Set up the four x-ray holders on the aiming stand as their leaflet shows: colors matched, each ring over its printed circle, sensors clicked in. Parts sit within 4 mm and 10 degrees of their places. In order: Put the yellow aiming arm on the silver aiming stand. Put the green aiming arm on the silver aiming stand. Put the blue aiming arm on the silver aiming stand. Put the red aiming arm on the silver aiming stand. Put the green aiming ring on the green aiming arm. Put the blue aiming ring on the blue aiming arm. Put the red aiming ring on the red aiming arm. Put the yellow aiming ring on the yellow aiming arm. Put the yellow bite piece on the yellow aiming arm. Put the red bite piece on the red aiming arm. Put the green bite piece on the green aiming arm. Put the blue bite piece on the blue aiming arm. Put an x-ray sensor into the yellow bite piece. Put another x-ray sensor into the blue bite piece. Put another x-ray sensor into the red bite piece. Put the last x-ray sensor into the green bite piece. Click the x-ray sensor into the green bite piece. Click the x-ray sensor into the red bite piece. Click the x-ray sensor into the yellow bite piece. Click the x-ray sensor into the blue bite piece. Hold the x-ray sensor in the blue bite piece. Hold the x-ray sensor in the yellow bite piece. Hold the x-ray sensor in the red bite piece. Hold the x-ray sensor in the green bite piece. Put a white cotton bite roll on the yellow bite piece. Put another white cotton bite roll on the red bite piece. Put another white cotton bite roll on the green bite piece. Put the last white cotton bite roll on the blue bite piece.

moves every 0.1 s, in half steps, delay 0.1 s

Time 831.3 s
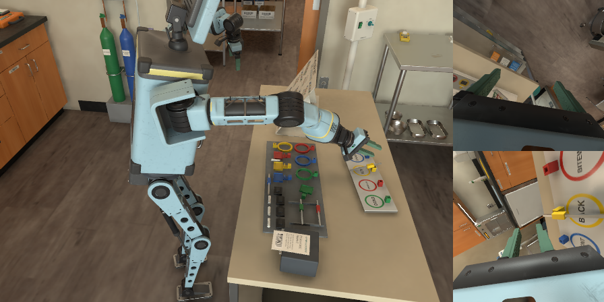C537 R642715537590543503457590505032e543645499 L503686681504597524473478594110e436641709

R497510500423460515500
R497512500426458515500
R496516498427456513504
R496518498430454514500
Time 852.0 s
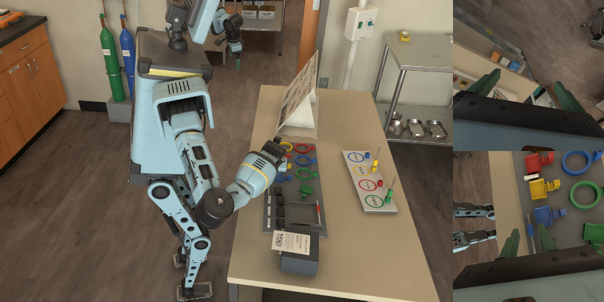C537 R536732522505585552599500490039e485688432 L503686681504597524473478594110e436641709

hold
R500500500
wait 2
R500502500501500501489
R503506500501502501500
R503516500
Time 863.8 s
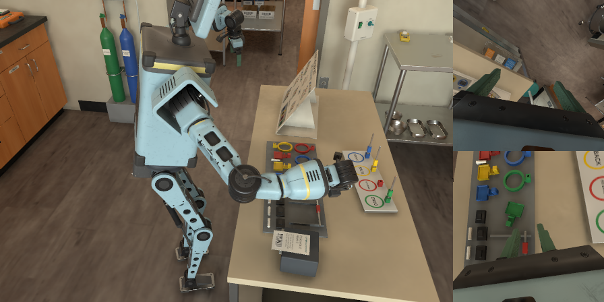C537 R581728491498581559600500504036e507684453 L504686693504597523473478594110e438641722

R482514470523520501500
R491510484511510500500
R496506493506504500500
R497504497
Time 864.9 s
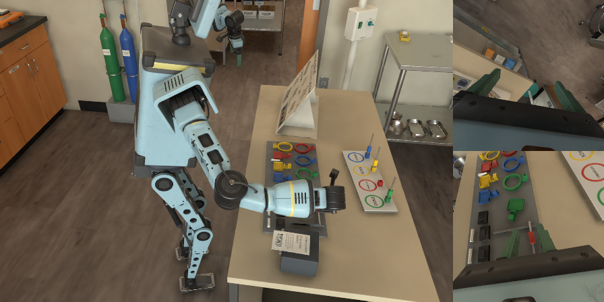C537 R578731484507571570600500490036e497684447 L504686694504597524473478594110e438641721

R500516497501502499500
R500526500501502499500
R500532500
R500532500
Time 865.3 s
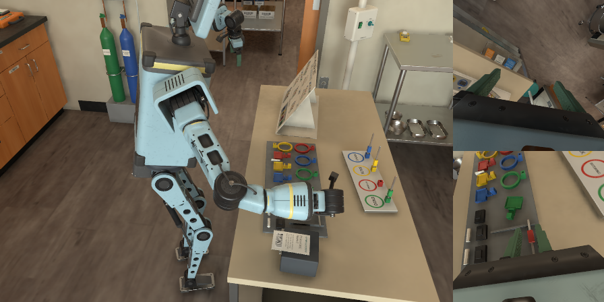C537 R578734484508571570599500488028e496685447 L504686694504597524473478594110e438641721

R500526500
R500516500
hold
hold
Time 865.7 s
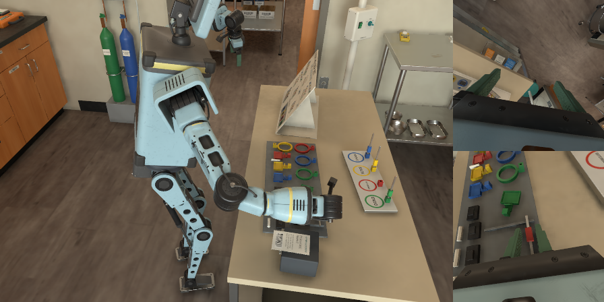C537 R578740484508571570599500488028e497688449 L504686694504597524473478594110e438641721

R500500500500500500472
hold
hold
hold
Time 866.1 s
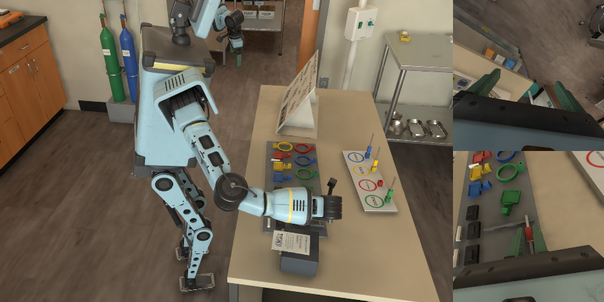C537 R578740484508571570599500488018e497688449 L504686694504597524473478594110e438641721

hold
hold
R500484500
R501468501497500500500
R508456503492494500500
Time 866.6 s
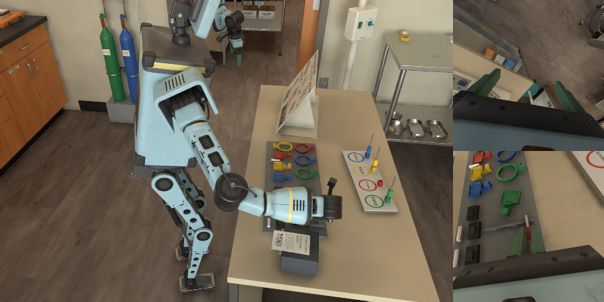C537 R578739484508571570599500488012e497687449 L504686693504597524473478594110e438641721

R518450508484484501500
R532460514473470501500
R546476520463460499500
R557482526456452494500
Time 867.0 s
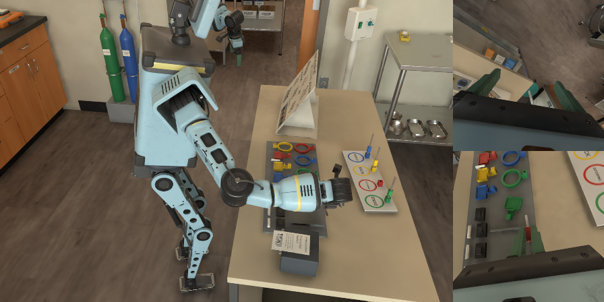C537 R582729486500579562600499501012e504684451 L504686693504597524473478594110e438641721

R568484529448444489500
R576486531444440481500
R581488533446438474500
R587490534447436467500
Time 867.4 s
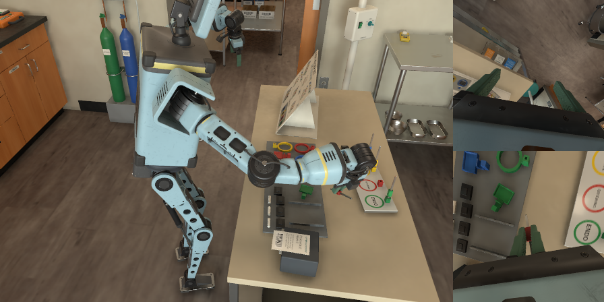C537 R595726492489596527592499540012e525679468 L505686694504597524473478594110e438641721

R589492537453436462500
R591494538459436456500
R594496541463436452500
R595496545470436448500
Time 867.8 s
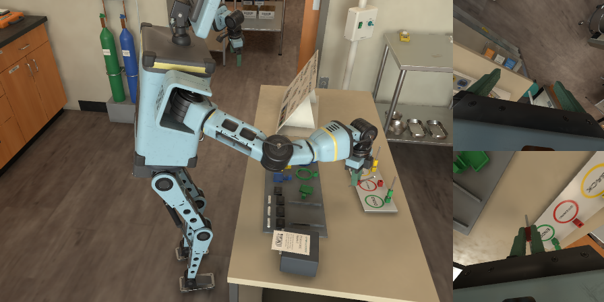C537 R612724499508599494567499574012e534675481 L505686694504597524473478594110e438641721

R595496551478436444500
R583500548483440447500
R568502543490450454500
R551504534495462466500
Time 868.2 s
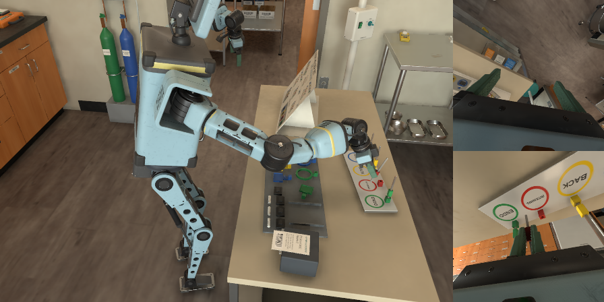C537 R634722510554583488522500598012e534678483 L504686694504597524473478594110e438641721

R533506524498474477500
R517508512499486487500
R507506504500494494500
hold
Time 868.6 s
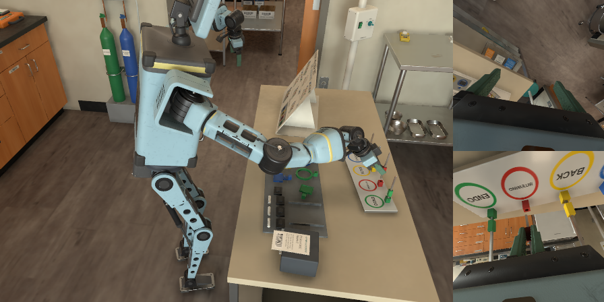C537 R642723515570572498502501600012e533681484 L504686694504597524473478594110e438641721

R501502501501498499500
hold
hold
hold
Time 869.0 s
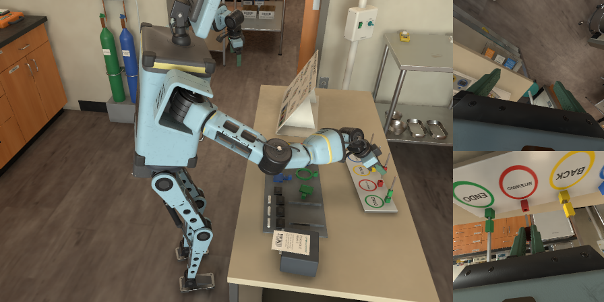C537 R642723515571571500501500600012e533682483 L504686694504597524473478594110e438641721

hold
R500506500501502499500
R501512501501504499500
R501516501500504497500
R501514501
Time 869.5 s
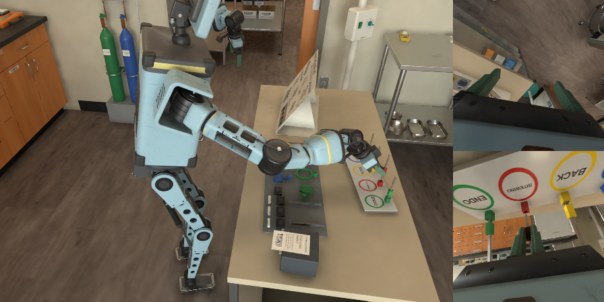C537 R643725515571570499502499600012e532682484 L504686693504597524473478594110e438641721

R500518500501502499500
R500520500
R500524500
R500524500
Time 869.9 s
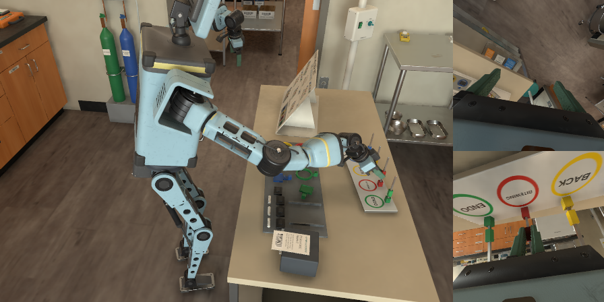C537 R643728515572569498504499600012e532684485 L504686694504597524473478594110e438641721

R499518499
R500510500
R500504500
hold
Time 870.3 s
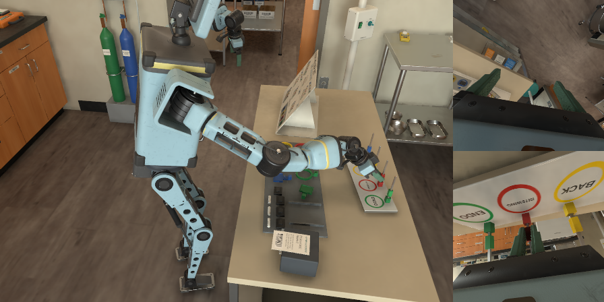C537 R643732515572569498503499600012e532686486 L504686694504597524473478594110e438641721

hold
R500504500499500501518
hold
hold
hold
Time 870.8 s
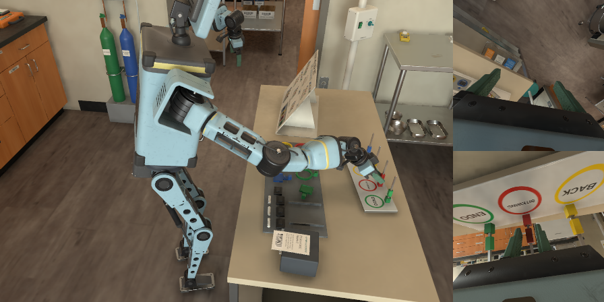C537 R643733515572569498503499600030e532686486 L504686694504597524473478594110e438641721

hold
hold
hold
hold
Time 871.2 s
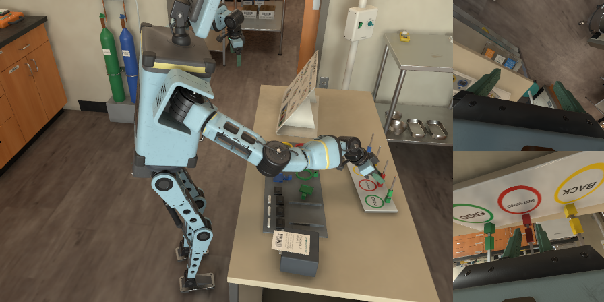C537 R643732515572569498503499600030e532686486 L504686694504597524473478594110e438641721

R497498500
R489490500
R477480499
R463472502500500503500e486488459
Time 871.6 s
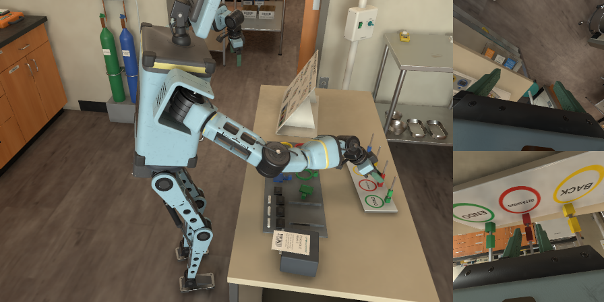C537 R641731515572569498503499600030e531686485 L505686694504597524473478594110e438641721

R447470506501500507500
R422480516501502524500
R397496528502504540505
R381508538503506552500
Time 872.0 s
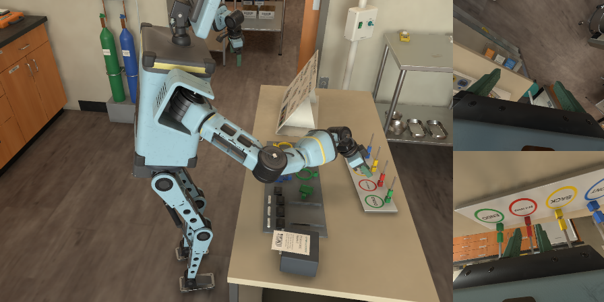C537 R627726518563578498504499600032e528683476 L504686693504597524473478594110e438641721

R377516539503506558503
R377518542504504560500e507494510
R381522540503504558500e508498514
R399520535503504550500
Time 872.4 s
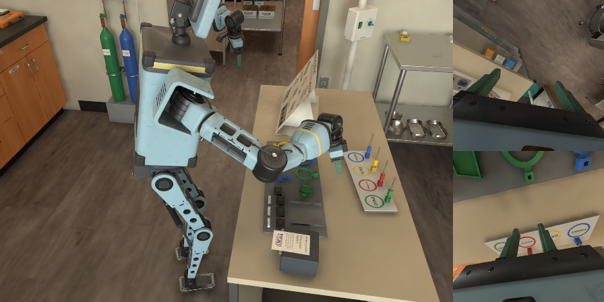C537 R601729526527596499508499600038e528682475 L504686694504597524473478594110e438641721

R417522529503504541500
R447516520502502528500
R471514510502500517500
R486510505
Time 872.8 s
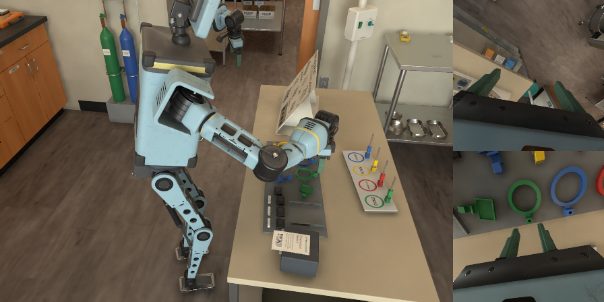C537 R586733532502600500510500599038e529684478 L504686694504597524473478594110e438641721

R494504503500500503500
hold
hold
hold
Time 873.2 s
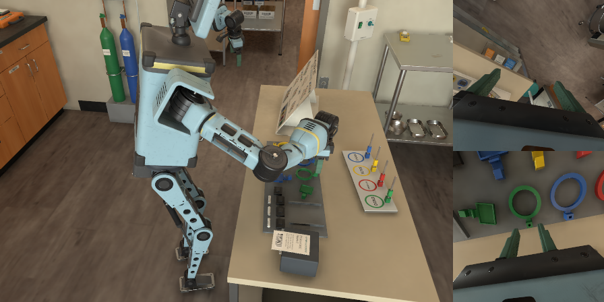C537 R585734532500600500510500599038e529685479 L504686693504597524473478594110e438641721

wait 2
R499502501500502500491
R500506503
R500516503
R500524503
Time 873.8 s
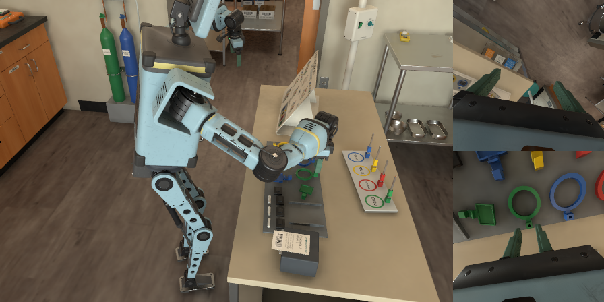C537 R585735532500600500511500599029e529685479 L504686694504597524473478594110e438641721

R499530501
R499530501
R500524500
R500516500
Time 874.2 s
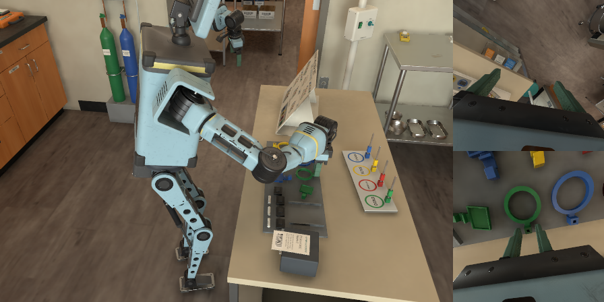C537 R585740533499600500511500599029e528687480 L504686694504597524473478594110e438641721

hold
hold
R500500500500500500471
hold
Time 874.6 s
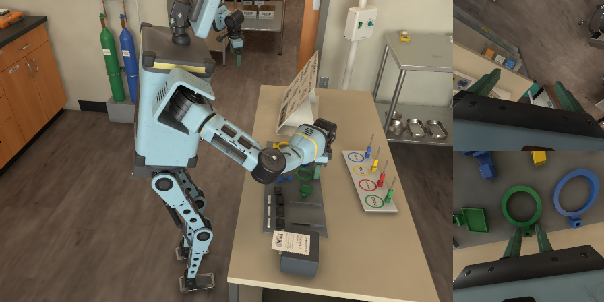C537 R585742533500600500511500599029e528688480 L504686694504597524473478594110e438641721

hold
hold
hold
hold
R500486500
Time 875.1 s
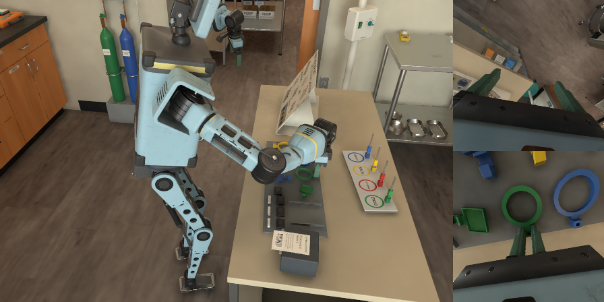C537 R585743533500600500511500599013e528688480 L504686694504597524473478594110e438641721

R501466499
R501442499
R500422500
R500402500
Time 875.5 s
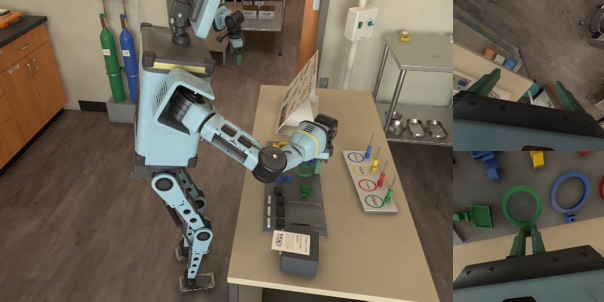C537 R585736533500600500511500599013e529686479 L504686693504597524473478594110e438641721

R500386500e520440492
R500380500e523412487
R500380500e522396488
R500382500e516392491
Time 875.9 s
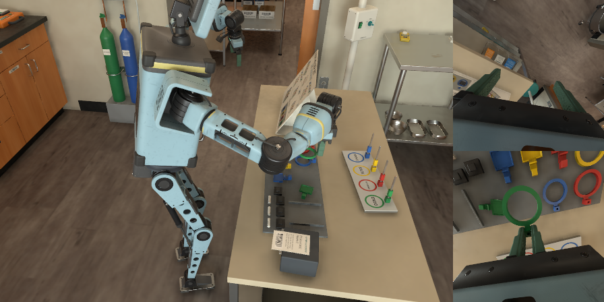C537 R585712533500600500511500599013e532673477 L504686694504597524473478594110e438641721

R500380500e510390496
R500382500e506400503
R500386500e501404507
R500402500e497414511
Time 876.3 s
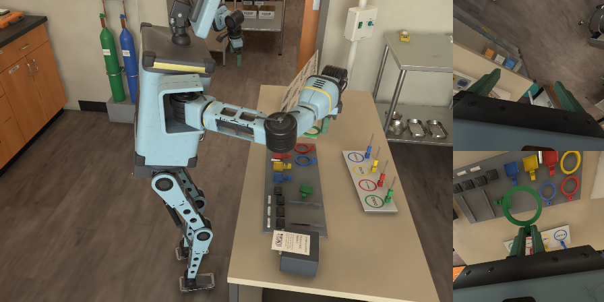C537 R585686533500600500511500599013e535650476 L504686694504597524473478594110e438641721

R500420500e494428511
R500444500e495450510
R500472500e498474507
R500484500e498484504
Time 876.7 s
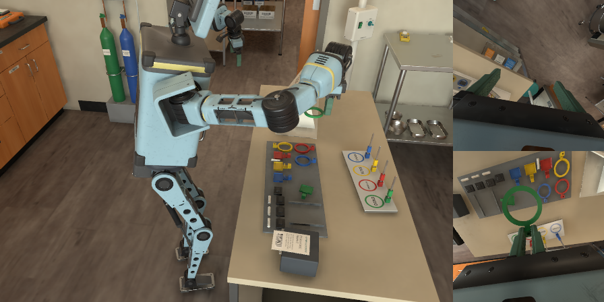C537 R585669533500600500511500599013e534635478 L504686694504597524473478594110e438641721

R501494499500500500500e500494503
hold
hold
hold
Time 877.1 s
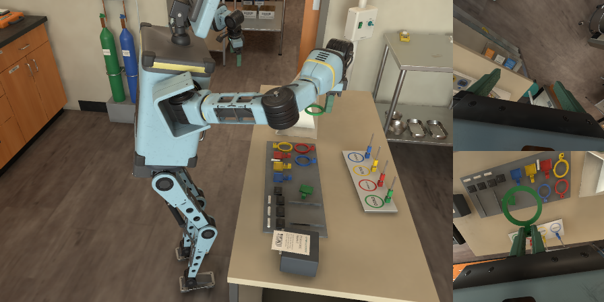C537 R585666532500600500511500599013e533633478 L504686694504597524473478594110e438641721

B499499506
B497496517
B495494530
B494492542
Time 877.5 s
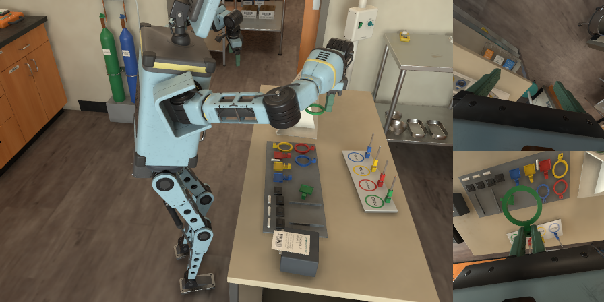C537 R585666535500600500509500600013e535633480 L502686694503597524471478593110e434641721

B492490552
B491487561
B490486568
B490485572
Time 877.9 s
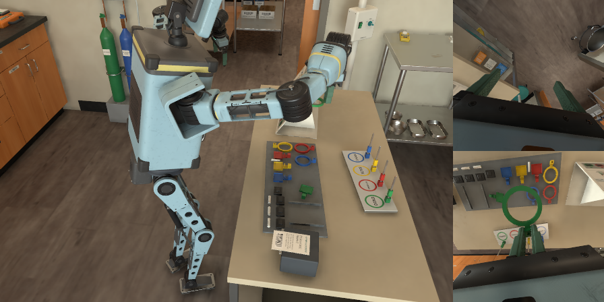C537 R588666552500600500494500600013e547633490 L481686697500597524457478588110e410641713

R500500500 B489485576
B489484577
B489485575
B490486571
